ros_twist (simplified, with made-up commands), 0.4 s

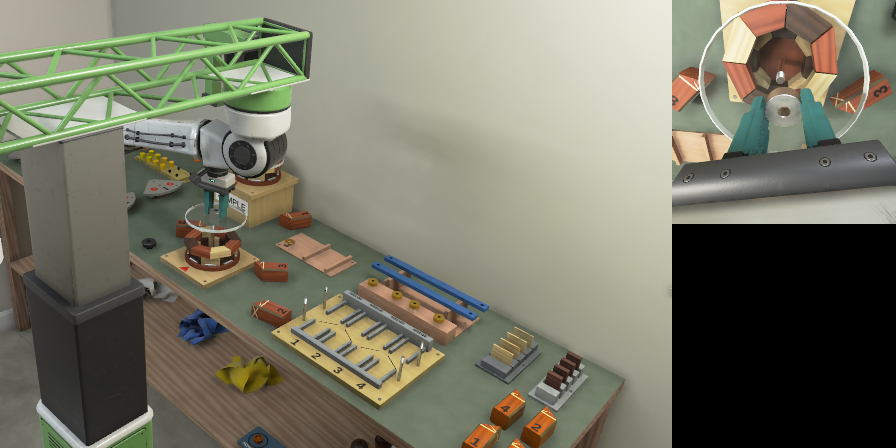R 548 369 164, -1 0 -100, -28 96 0, 36. Base. Camera -645 -992 1126, 70 54 -48, 65 -76 10

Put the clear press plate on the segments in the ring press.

twist: {linear: {x: -0.024, y: -0.009, z: -0.010}, angular: {x: 0.00, y: 0.00, z: 0.00}}
gripper: {position: 0.028}
cmd_vel: {linear: {x: 0.000, y: 0.000}, angular: {z: 0.000}}
